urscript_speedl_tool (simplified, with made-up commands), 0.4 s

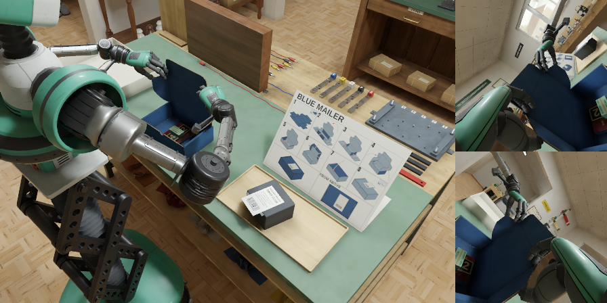R -70 824 1064, -4 77 64, -49 -57 66, 47, tips 13 14 124, 24 77 125, 7 76 125, -10 40 66, -22 39 59. L -265 820 1229, 63 77 7, -73 56 39, 48, tips 13 -15 124, 24 -77 126, 6 -77 125, -10 -40 66, -22 -39 59. Base. Camera 1847, 0 71 71, 100 0 0

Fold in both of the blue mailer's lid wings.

right: speedl(in_tool([0.012, 0.015, 0.005, 0.12, -0.11, 0.37]), a=5)
right: rq_move(141)
right: set_thumb([0.003, 0.002, 0.000])
right: set_index([0.000, 0.000, 0.000])
right: set_middle([-0.001, 0.001, 0.002])
right: set_ring([0.000, 0.000, 0.000])
right: set_little([0.000, 0.000, 0.000])
left: speedl(in_tool([0.013, -0.012, 0.007, -0.14, -0.10, -0.37]), a=5)
left: rq_move(136)
left: set_thumb([0.005, -0.002, 0.002])
left: set_index([0.000, 0.000, 0.000])
left: set_middle([0.000, 0.000, 0.000])
left: set_ring([0.000, 0.000, 0.000])
left: set_little([0.000, 0.000, 0.000])
set_base([0.000, 0.000, 0.000])
